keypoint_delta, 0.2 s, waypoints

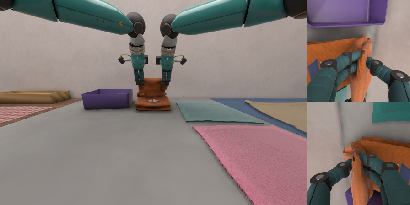R 56 29 541, -1 83 56, 1 56 -83, 2, tips 0 -15 146, 12 4 147, -12 5 146. L -67 27 536, -1 83 56, -2 -56 83, 3, tips 0 17 145, 12 -2 146, -12 -4 146. Base. Head 0 14. Camera 152, 0 25 97, 100 0 0

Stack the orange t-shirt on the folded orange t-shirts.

R500511488500508490500502497t500531483i500477486m500477487 L500512488500507490500501497t500470484i500523486m500521488 B500500500
